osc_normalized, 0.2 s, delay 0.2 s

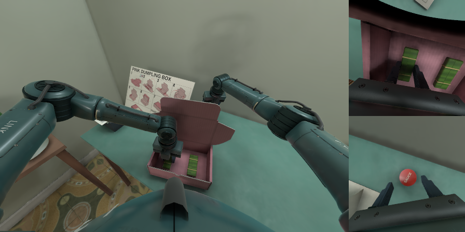R 690 -218 73, 34 0 -94, 2 -100 0, 74. L 371 25 19, 0 1 -100, -25 -97 -1, 33. Base. Head 0 42. Camera 113 0 511, 74 0 -67, 0 -100 0

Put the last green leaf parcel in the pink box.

[0.010, -0.002, -0.156, 0.000, 0.000, 0.000, -0.34, 0.000, 0.000, 0.012, 0.000, 0.000, 0.000, 0.16, 0.000, 0.000, 0.000, 0.000, 0.000]
